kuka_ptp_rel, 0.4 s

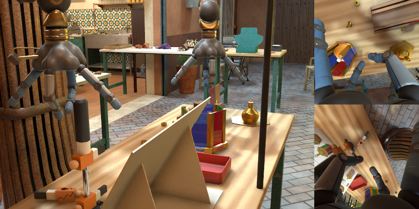R joints 89 89 -117 134 70 -71 -56, 416 -427 238, 0 0 -100, -25 97 0, 35, tips 0 -27 179, 146 0 157, 0 27 179, -146 0 158. L joints 49 90 -118 112 78 -63 7, 599 229 204, 1 -1 -100, -52 85 -2, 20, tips 0 20 178, 141 0 162, 0 -20 179, -140 0 162. Torso joints 517. Base. Camera 1033 -1124 474, -43 87 -24, 90 44 -2

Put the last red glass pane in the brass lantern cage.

R: PTP_REL {A1 -0.14, A2 -0.45, A3 -0.55, A4 -0.46, A5 -0.56, A6 0.20, A7 -0.08}
R: GRIP(34.4)
L: PTP_REL {A1 13.06, A2 0.02, A3 -1.65, A4 1.35, A5 -1.20, A6 0.92, A7 13.31}
L: GRIP(20.2)
L: SET_index({index_x 1.3, index_y 0.0, index_z -1.4})
L: SET_ring({ring_x -1.6, ring_y 0.0, ring_z -1.1})
SET_torso({t1 5.2})
